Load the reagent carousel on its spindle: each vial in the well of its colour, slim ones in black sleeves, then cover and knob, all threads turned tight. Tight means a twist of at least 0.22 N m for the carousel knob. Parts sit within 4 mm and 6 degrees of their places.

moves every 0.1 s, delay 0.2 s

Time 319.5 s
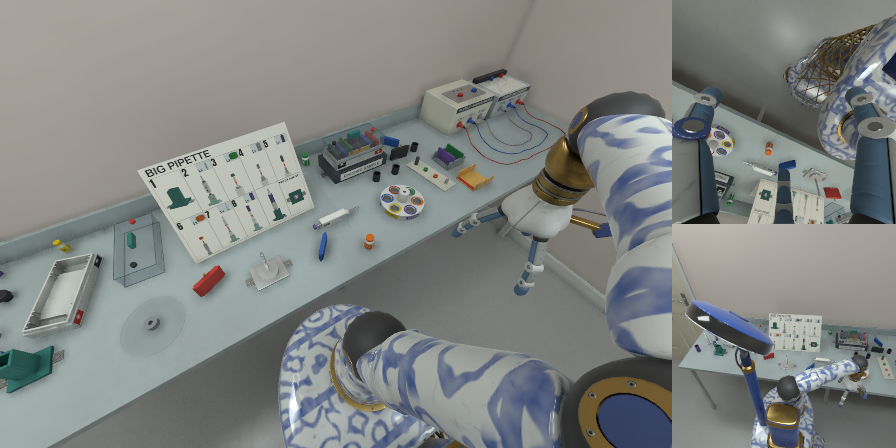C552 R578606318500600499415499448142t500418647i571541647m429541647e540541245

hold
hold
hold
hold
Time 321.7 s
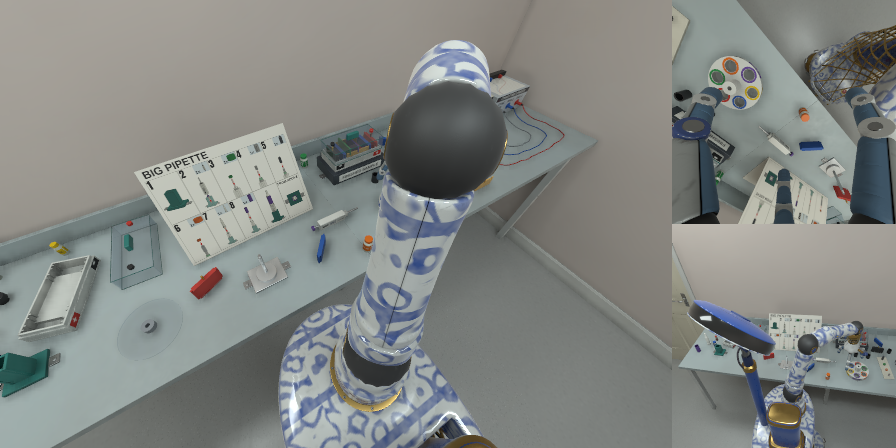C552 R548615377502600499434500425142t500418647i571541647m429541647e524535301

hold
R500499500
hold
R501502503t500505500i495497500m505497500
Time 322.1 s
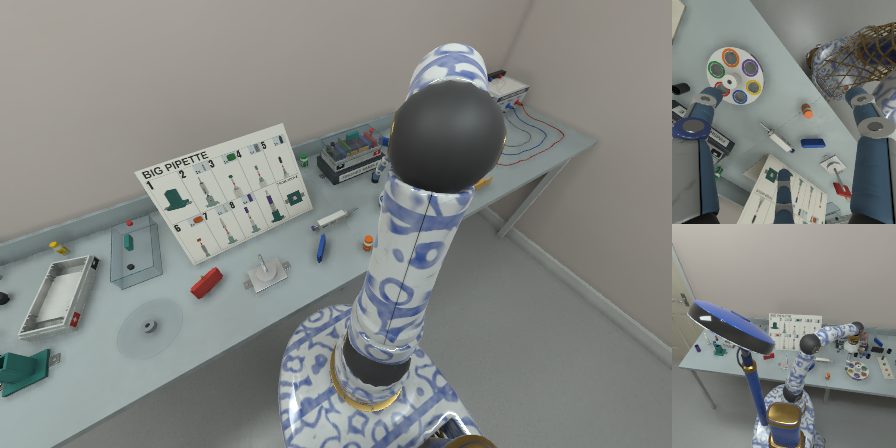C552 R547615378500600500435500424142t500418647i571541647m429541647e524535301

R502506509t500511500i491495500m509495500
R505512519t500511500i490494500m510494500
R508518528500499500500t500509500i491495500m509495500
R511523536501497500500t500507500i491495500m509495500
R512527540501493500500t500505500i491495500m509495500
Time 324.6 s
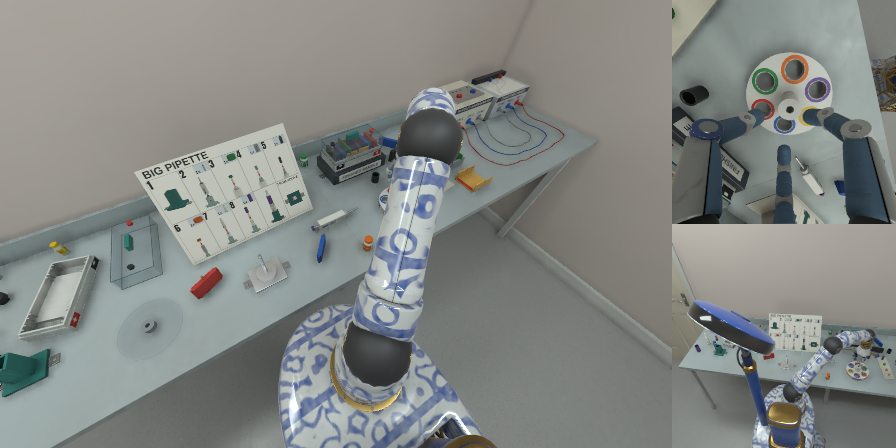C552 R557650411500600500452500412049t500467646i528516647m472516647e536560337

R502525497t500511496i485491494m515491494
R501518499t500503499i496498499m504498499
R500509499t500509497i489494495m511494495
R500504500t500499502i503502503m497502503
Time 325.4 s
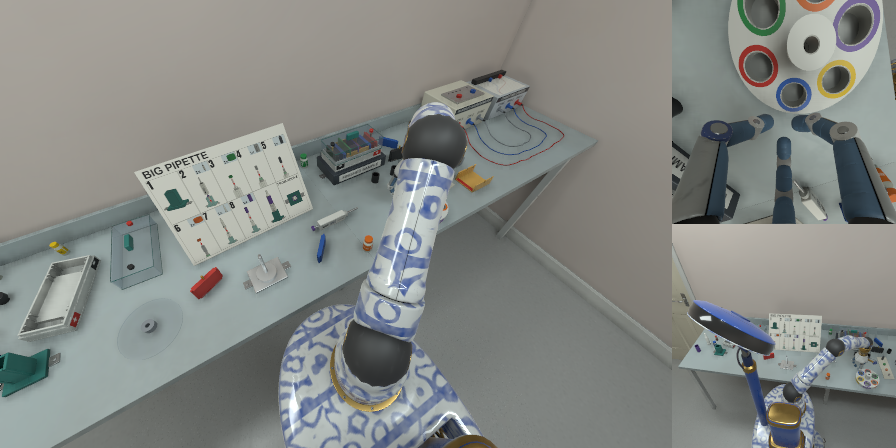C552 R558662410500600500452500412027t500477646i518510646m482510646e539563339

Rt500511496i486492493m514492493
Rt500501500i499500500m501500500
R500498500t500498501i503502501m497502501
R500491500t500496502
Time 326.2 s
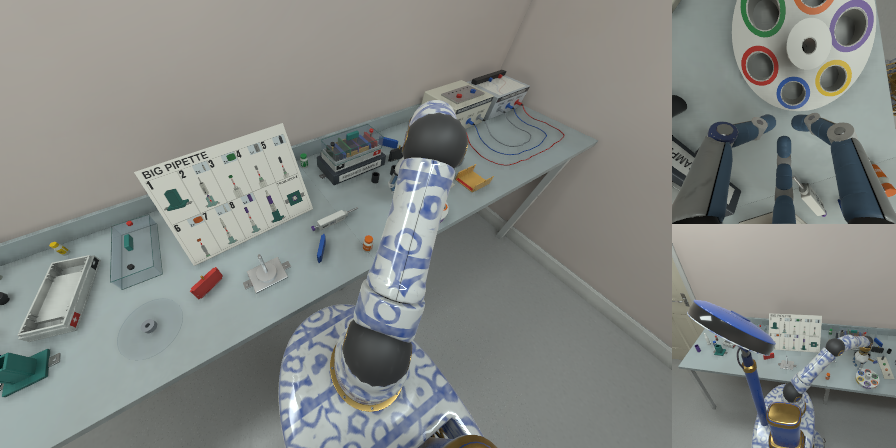C552 R559657409500600501452500413025t500479647i517510646m483510646e539561337

R517485496500517501500t500493500
R518491496500518501500
R520493495500518500500
R520495495500517500500
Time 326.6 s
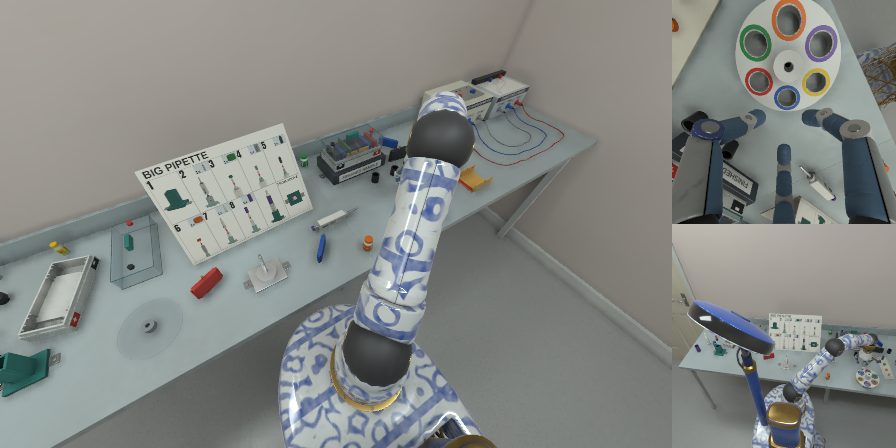C552 R565649408499600501435500424051t500467647i529517646m471517646e541559335

R520497496500515500500
R520498496499510500500
R519499496499505500500
R516499496
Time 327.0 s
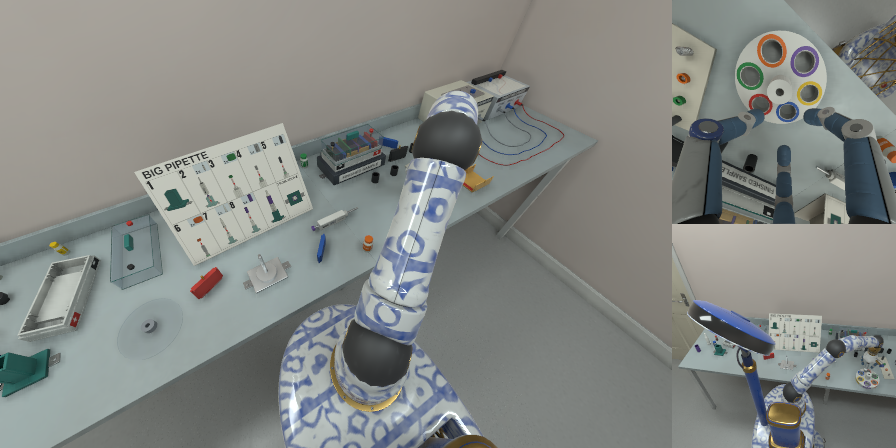C552 R574647406499600501419500441052t500466646i529517646m471517646e543560335

R510500498
R504500499
R502500500
hold
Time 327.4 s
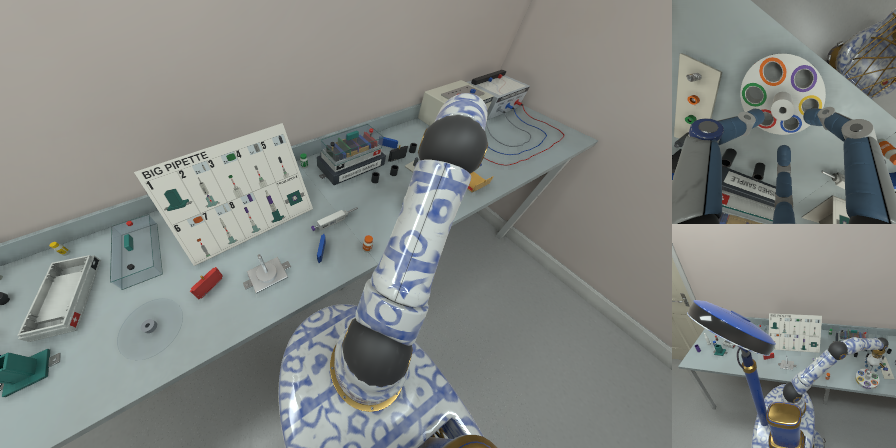C552 R579647405499600500417499444052t500466646i529517646m471517646e545561335

hold
hold
R500508500t500505500i496498500m504498500
R500517500
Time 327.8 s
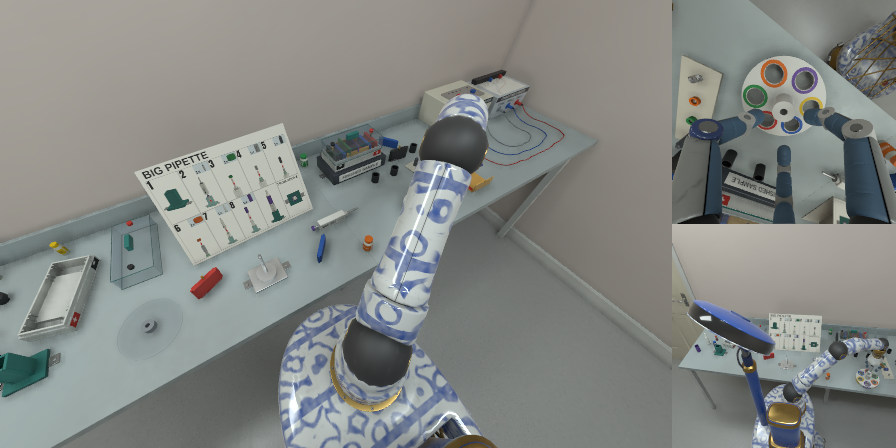C552 R580647405499600500418499443052t500466646i529517646m471517646e545561335

R501526500t500504500i496498500m504498500
R501530500t500503499i496497499m504497499
R500526500t500511496i486492494m514492494
R500518500t500503500i497498500m503498500
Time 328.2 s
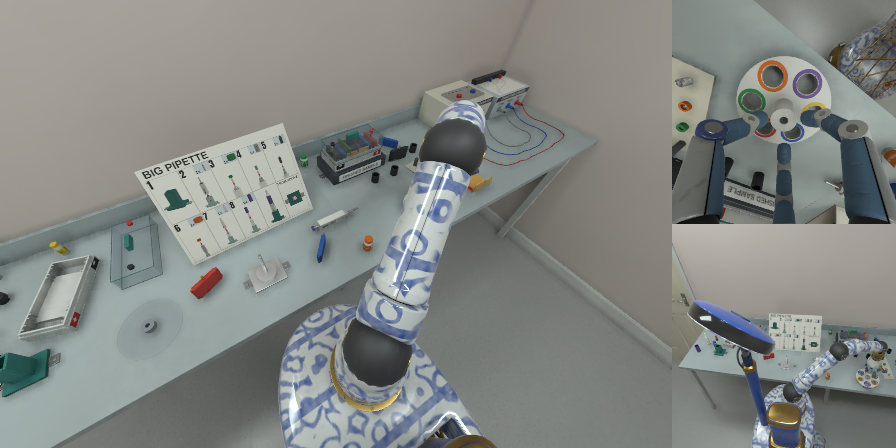C552 R580657405499600500418499443042t500471646i525514646m475514646e547564337

R500508500t500501502i499500502m497502502
R500505500t500506498i491495497m509495497
Rt500519491i476486487m525486487
R500501500t500520491i476486486m525485486
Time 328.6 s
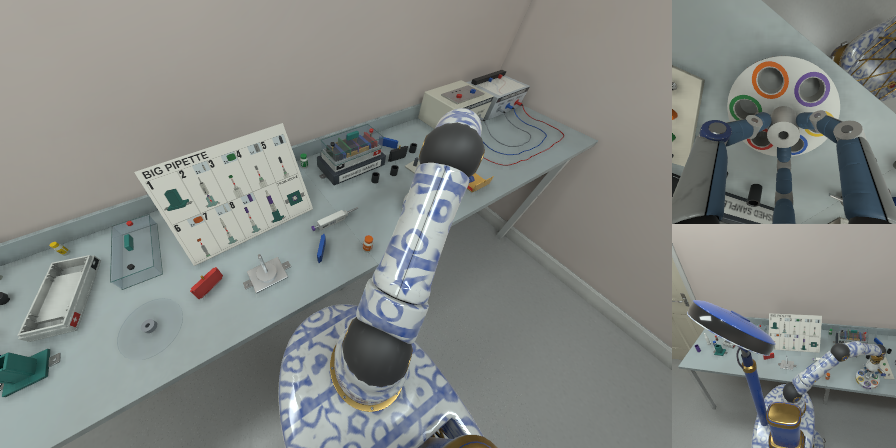C552 R580662405499600500418499443032t500476646i520512646m479512646e547566338

Rt500518492
Rt500519491i476487486
Rm524486486
Rt500520490i475486485m525486485
R500499500i474485484m526485484
R500491500t500521490m527485484
R499480500t500521489i473485483m527484483
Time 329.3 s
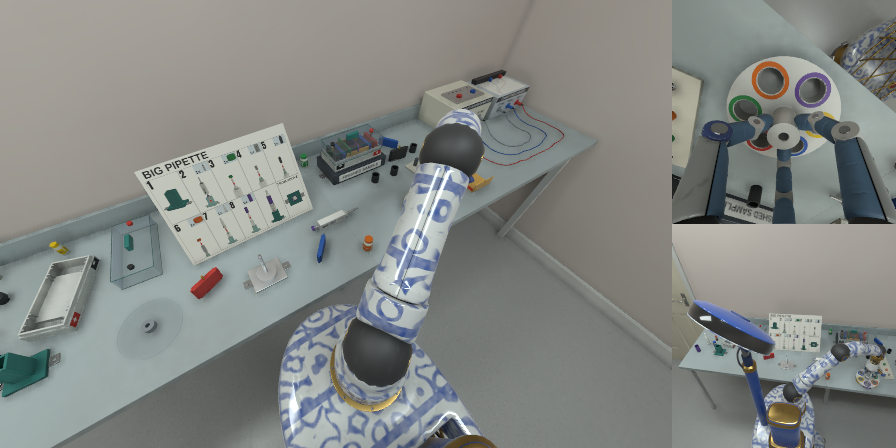C552 R580662405499600500418499443029t500478645i519511645m480511645e547566338

R497465498501503500500t500523488i472484481m529483481
R494454495501506500500t500526486i469482477m532482477
R484451488500513500500
R473455481500520500500
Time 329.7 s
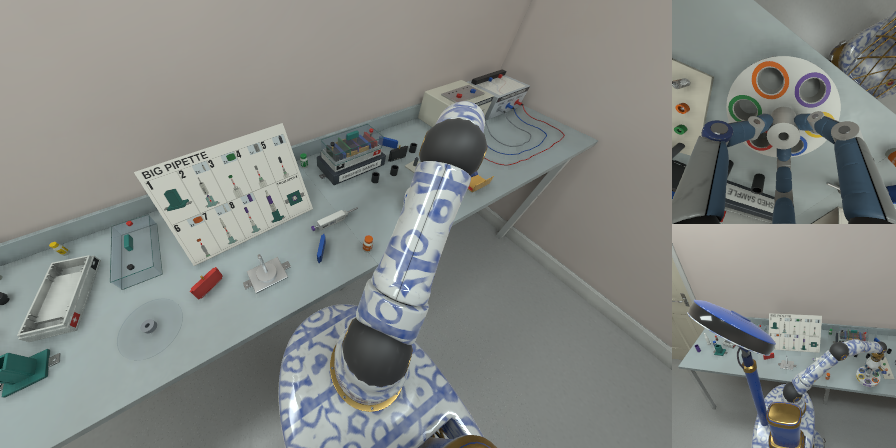C552 R579650404500600501415500447028t500478645i519511645m480511645e545561334

R462466474500523500500m532481477
R457478470499523500500
R454488469499524501500
R452493468500524501500
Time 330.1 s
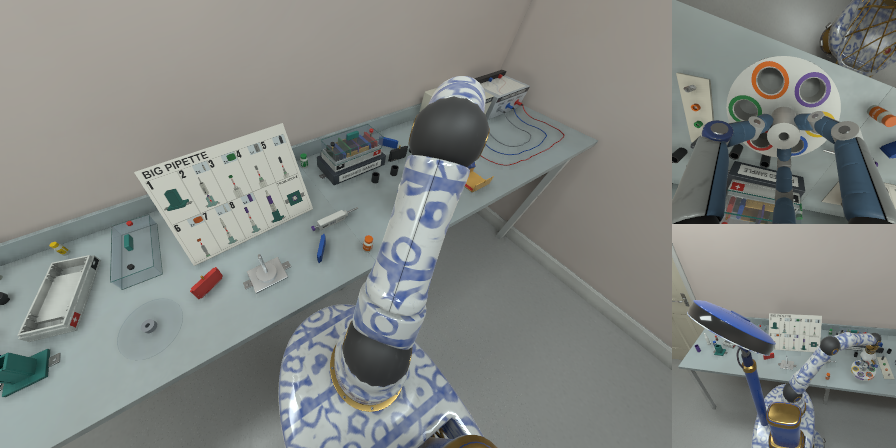C552 R565636395500600501403501474028t500478645i519511645m481511645e534547323

R452495467500524501500
R451496467499523501500
R452497467499523501500
R452497467499524501500
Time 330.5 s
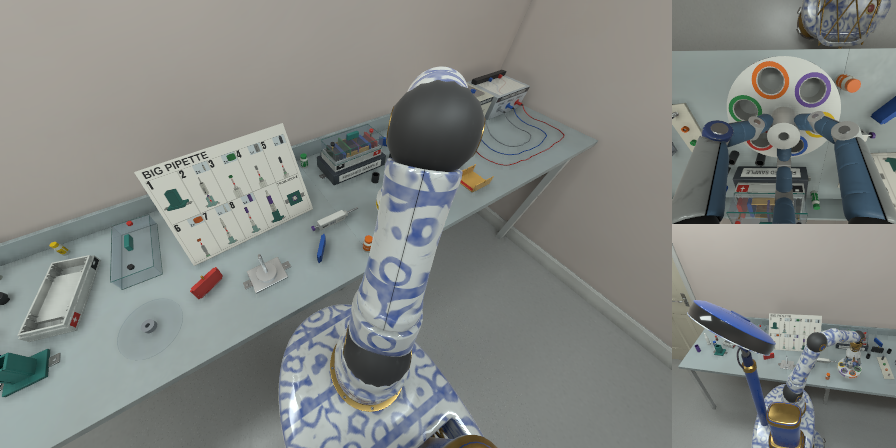C552 R545634381500600501400500508028t500478645i519511645m481511645e524538309

R451497467500524501500
R452497468500523501500
R452497467499524501500
R452496467499524501500
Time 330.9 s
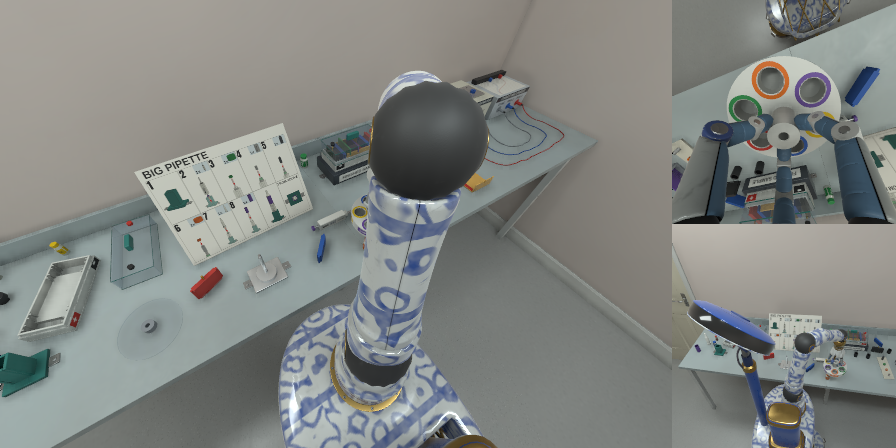C552 R526634368500600501409500541028t500478645i519511645m481511645e518533295

R452496467499523501500
R451497467499523501500
R451497467500524501500
R452497468500523501500
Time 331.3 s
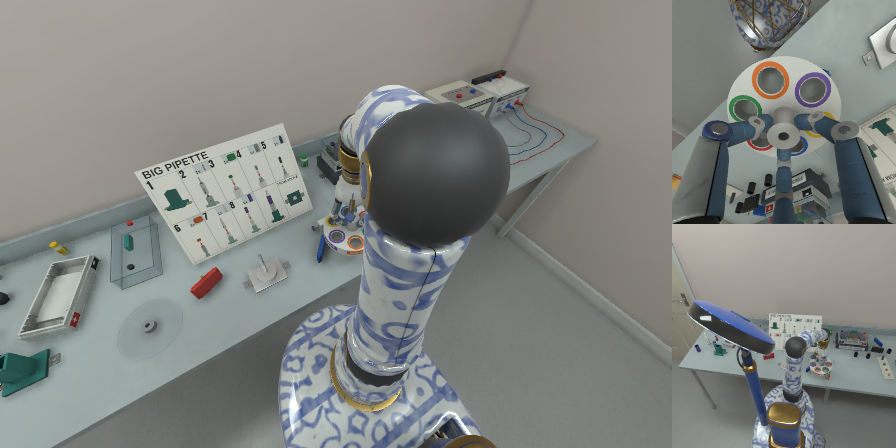C552 R506633354500600501427500569028t500478645i519511645m481511645e516532283

R455496469499520501500
R460497473499516501500
R468497478499510501500
R476497484
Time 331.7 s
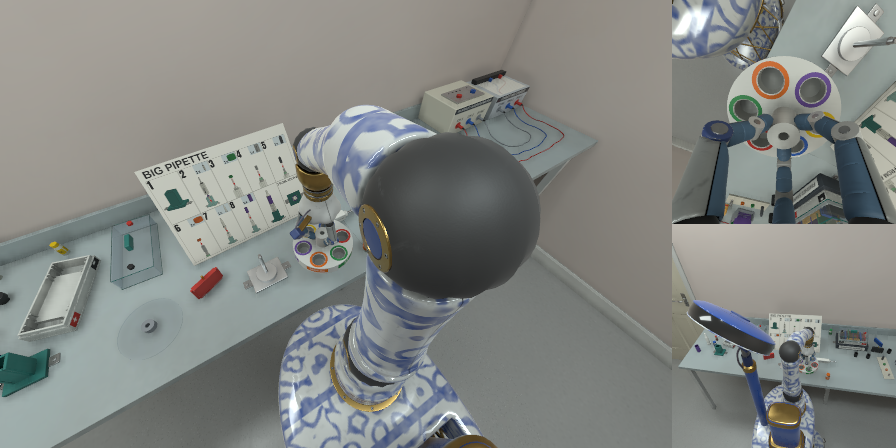C552 R488632342501600501450500587028t500478645i519511645m481511645e516532275

R484498490
R491499495
R495499497
hold
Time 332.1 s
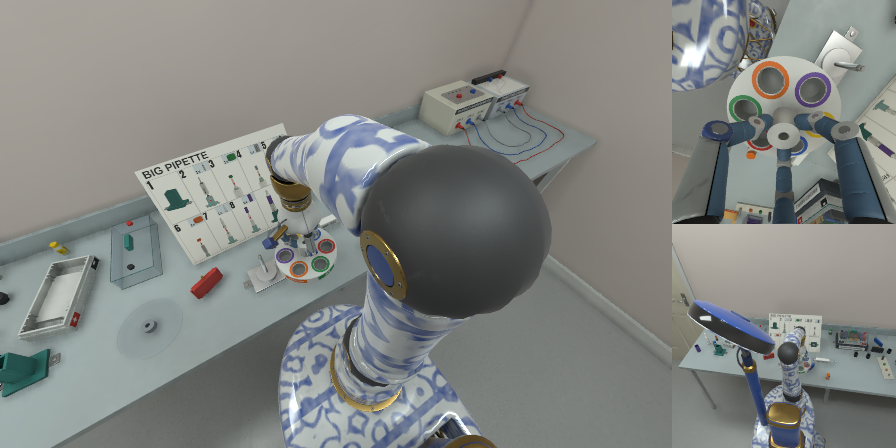C552 R481631337501600500453500588028t500478645i519511645m481511645e516532273

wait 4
R500498500
hold
hold
R491498501500501500500
R481498502500503500500
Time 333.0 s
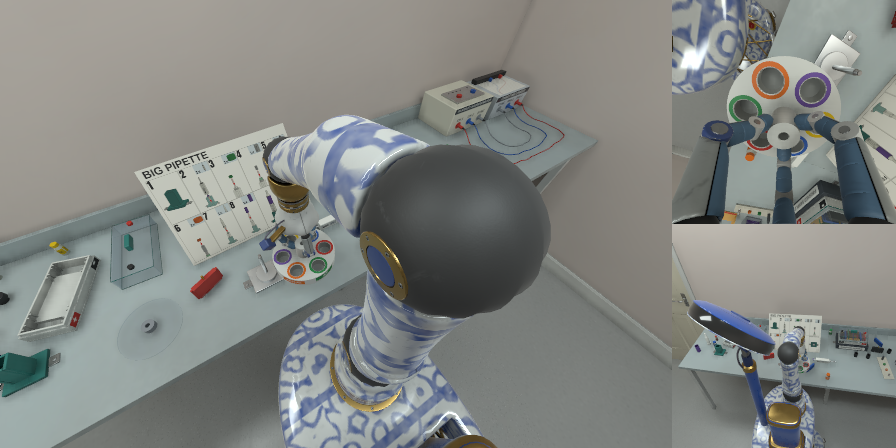C552 R480631337500600500453500588028t500478645i519511645m481511645e516532273

R467498503500508500500
R457497503500513501500
R453497503500515501500
R455498503501515501500
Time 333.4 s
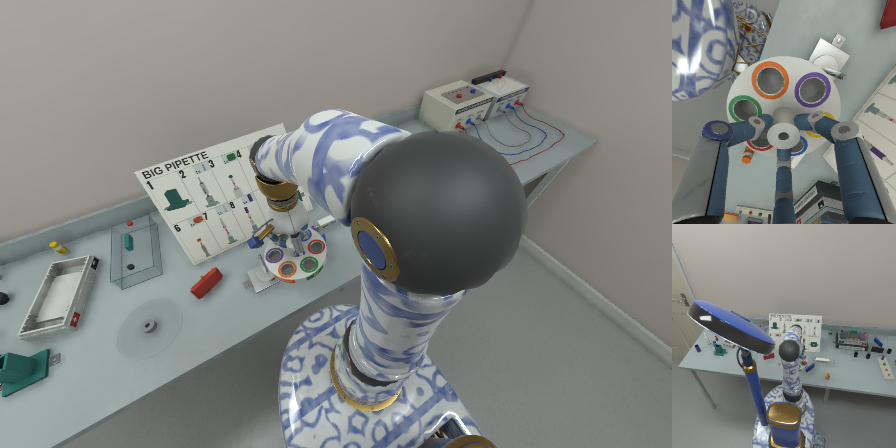C552 R470631338501600500460500592028t500478645i519511645m481511645e513532280

R463498503501510501500
R473498502
R483498501500501501500
R491498501
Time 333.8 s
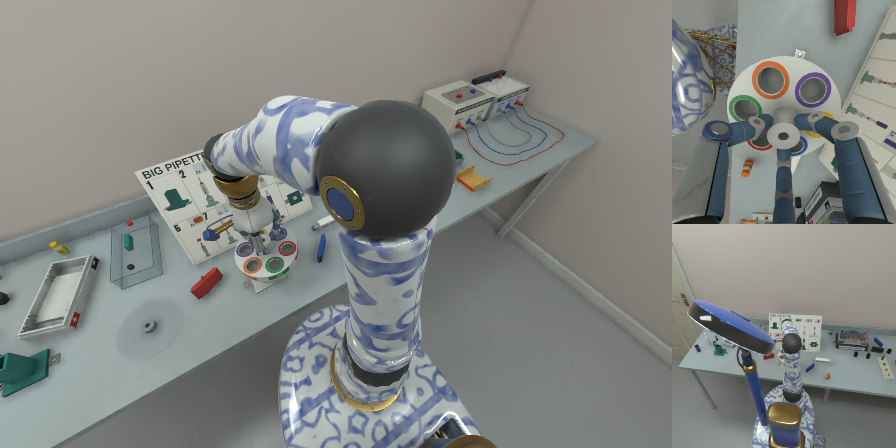C552 R454631339500600500477500597028t500478645i519511645m481511645e508533290

R495498501
R498499500500500500500
R499502500
R500505500
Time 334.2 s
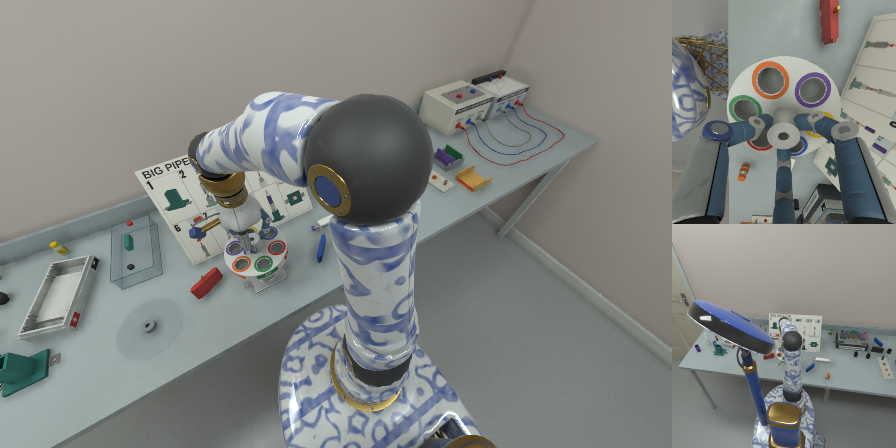C552 R450631339500600500477500597028t500478645i519511645m481511645e506534292

R500507500
R501507500
R501504499
hold
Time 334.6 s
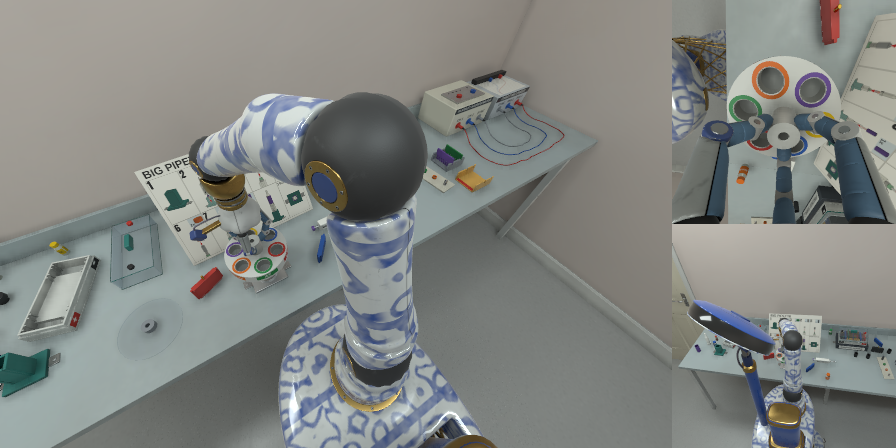C552 R449634339500600500477500597028t500478645i519511645m481511645e505534293

hold
hold
R500506501
R500515501
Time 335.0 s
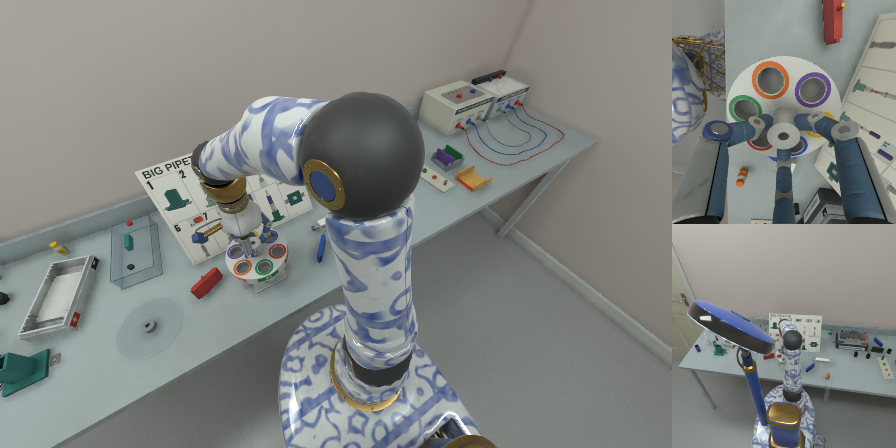C552 R450635339500600500477500597028t500478645i519511645m481511645e505534293

R500524500
R500528500
R500530500
R500529500
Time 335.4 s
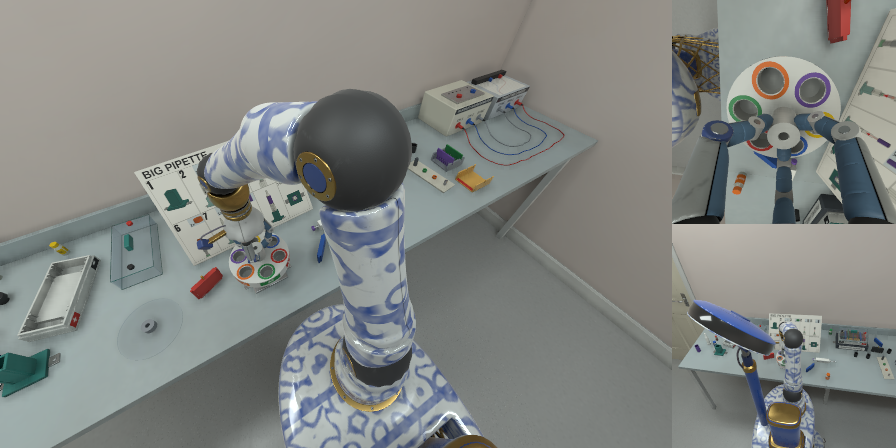C552 R449644339500600500477500597028t500478645i519511645m481511645e503535298

R500522500
R500515499
R500510499
R500506500
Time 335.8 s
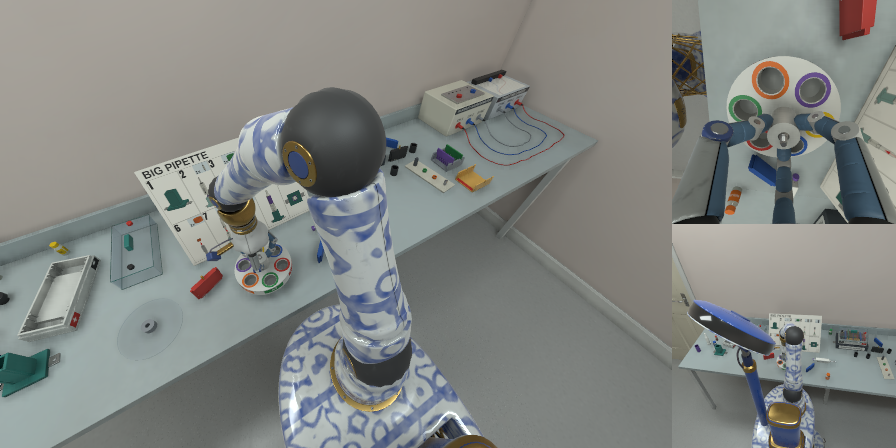C552 R450654339500600500477500597028t500478645i519511645m480511645e499538303

R500503500t501525487i469480477
hold
hold
hold
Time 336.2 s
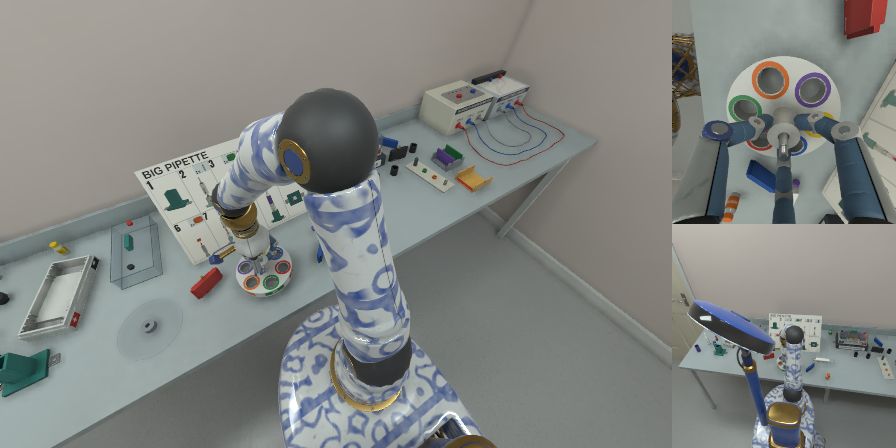C552 R450656339500600500477500597028t500478645i519510645m480511645e499538304

Rt500513494i483490491m518489491
Rt500501500i499500500m501500500
Rt500499500i501500500m499500500
Rt500499500i501500500m499501500
Rt500498499i501500499m499500499
Rt500498499i502501499m499501499
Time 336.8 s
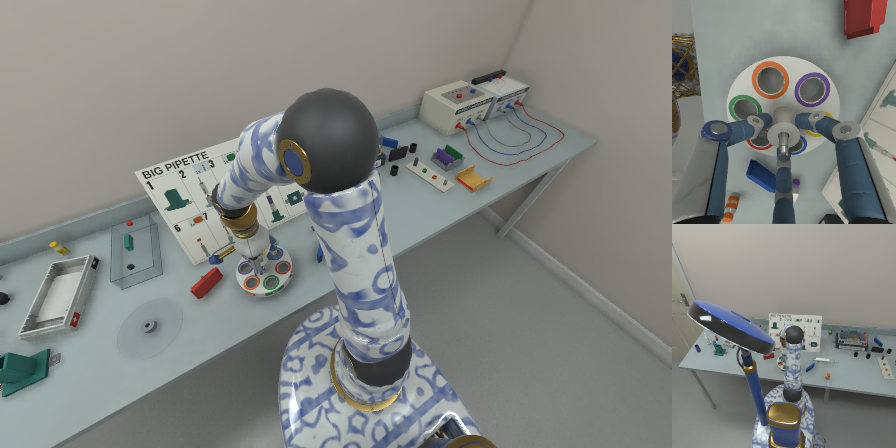C552 R450656339500600500477500597034t500475646i521512646m478513646e499538304

Rm499501499
R500495500t500499500
R501487500t500499501i502501501m499501501
R508480505t500497501i503502501m498501501
R521477514t500497501i503502501m497501501
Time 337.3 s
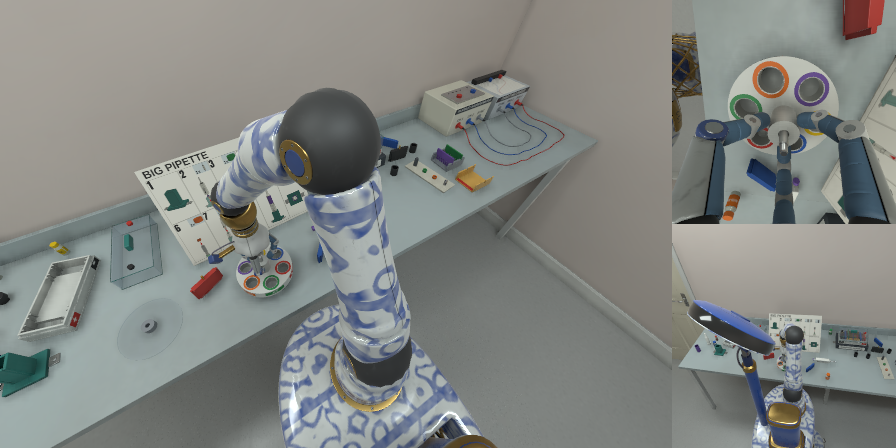C552 R450654339500600500477500597037t500473645i523513645m477514645e500537303

R534481523
R543490528t500498501i502501501
R548498529
R551500527t500499500
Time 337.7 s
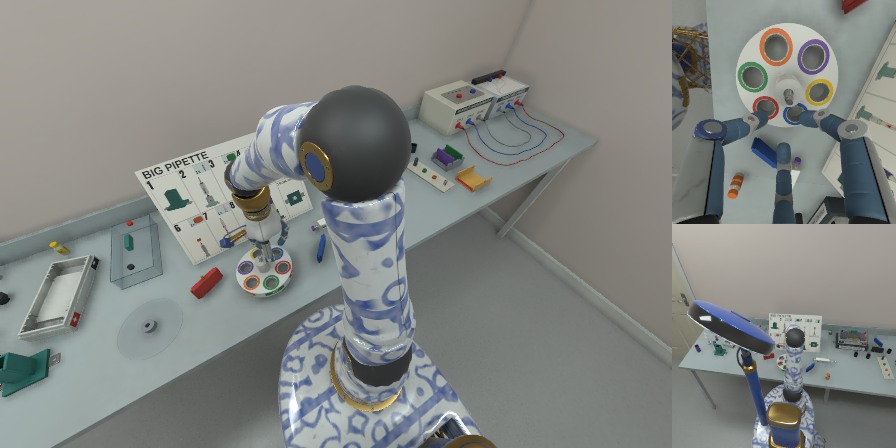C552 R462647348499600500477500597043t500470646i526514646m474515646e506535299

R553500524
R554500520
R555500517
R556500514m500501500
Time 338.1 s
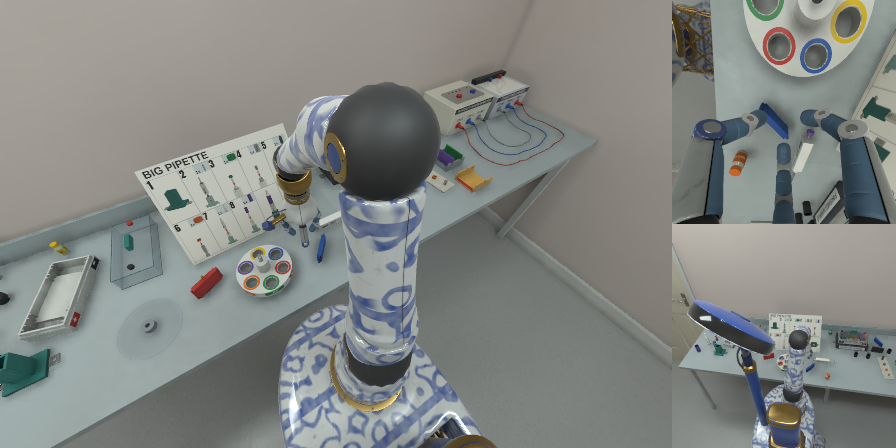C552 R483647358499600500477500597045t500469646i526515647m474515646e511535299

R556500510
R557500507
R556500504
R551502502
